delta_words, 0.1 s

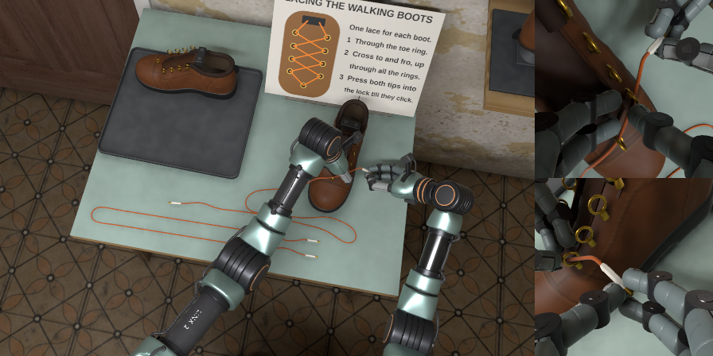R 274 1304 517, -62 62 48, 76 31 57, 0, tips 0 -7 144, 12 7 146, -12 3 145. L 196 1283 520, 32 94 7, 48 -10 -87, 4, tips 0 12 145, 12 -10 147, -12 -10 147. Base. Camera 2144, 1 93 36, 100 -1 0

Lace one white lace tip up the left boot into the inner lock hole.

R up 8 near 3 tipnear 1 cw 1 tipright 1t500504498i500495498m500499500 L left 4 up 10t500500500i500500500m500500500 B500500500
